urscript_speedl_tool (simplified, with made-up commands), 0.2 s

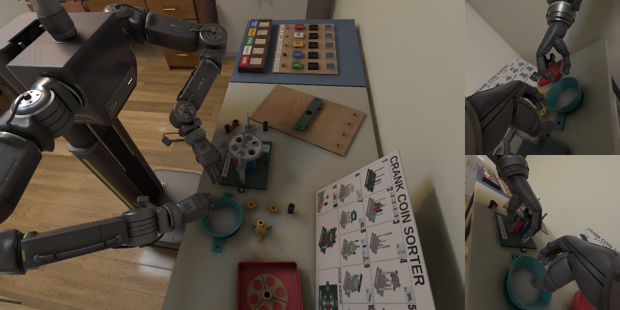R -140 639 294, 22 95 21, 81 -30 51, 28, tips 13 19 104, 20 60 105, 5 60 105, -8 34 56, -18 33 50. L -126 642 397, 16 95 -25, -54 30 79, 29, tips 12 -19 105, 20 -60 105, 5 -60 105, -8 -34 55, -18 -33 50. Base. Camera 1556, -8 80 59, 99 10 0

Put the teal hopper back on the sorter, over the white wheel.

right: speedl(in_tool([-0.048, -0.105, 0.035, -0.10, -0.07, -0.12]), a=5)
right: rq_move(165)
right: set_thumb([0.000, 0.000, 0.000])
right: set_index([0.000, 0.000, 0.000])
right: set_middle([0.000, 0.000, 0.000])
right: set_ring([0.000, 0.000, 0.000])
right: set_little([0.000, 0.000, 0.000])
left: speedl(in_tool([0.070, -0.043, 0.083, 0.07, 0.03, 0.17]), a=5)
left: rq_move(164)
left: set_thumb([0.000, 0.000, 0.000])
left: set_index([0.000, 0.000, 0.000])
left: set_middle([0.000, 0.000, 0.000])
left: set_ring([0.000, 0.000, 0.000])
left: set_little([0.000, 0.000, 0.000])
set_base([0.000, 0.000, 0.00])
